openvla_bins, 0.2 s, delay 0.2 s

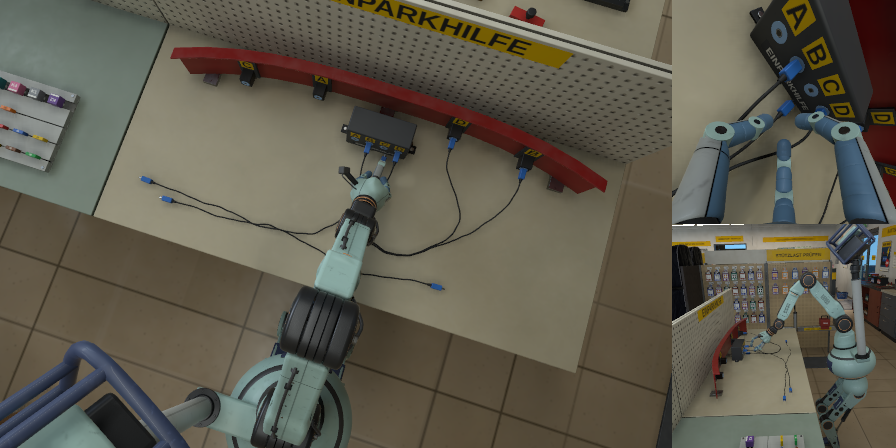R 109 -131 1171, 27 -57 78, 94 -4 -35, 30, tips 0 -23 147, 20 11 147, -20 11 147. Base. Camera 1193, 0 -13 -99

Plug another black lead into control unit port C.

133 117 139 128 128 127 54 128 128 128 128 128 128 128 128 128 128 128 128
